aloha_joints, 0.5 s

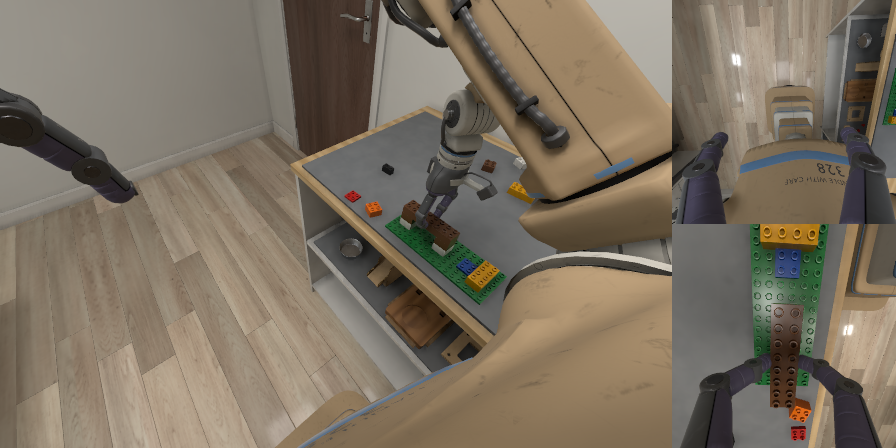R joints 125 -1 121 122 49 14 62, 283 -464 74, 0 2 -100, -1 100 2, 24, tips 0 -20 144, 0 21 145. L joints 170 -7 -120 82 -60 81 -90, 279 51 399, 0 0 -100, 0 -100 0, 126, tips 0 75 146, 0 -74 147. Torso joints 442. Base. Head -38 48. Camera 88 -51 510, 53 -41 -74, -62 -79 0
[2.964, -0.114, -2.100, 1.440, -1.053, 1.422, -1.578, 1.00, 0.000, 0.075, 0.146, 0.000, -0.074, 0.147, 2.178, -0.014, 2.105, 2.133, 0.861, 0.236, 1.090, 0.19, 0.000, -0.020, 0.144, 0.000, 0.021, 0.145, 0.442, 0.000, 0.000, 0.000, -0.663, 0.836]

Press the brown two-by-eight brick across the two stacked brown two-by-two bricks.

[2.964, -0.111, -2.097, 1.443, -1.054, 1.419, -1.577, 1.00, 0.000, 0.075, 0.146, 0.000, -0.074, 0.147, 2.186, -0.020, 2.099, 2.141, 0.862, 0.241, 1.087, 0.19, 0.000, -0.023, 0.145, 0.000, 0.023, 0.145, 0.443, 0.000, 0.000, 0.000, -0.663, 0.836]
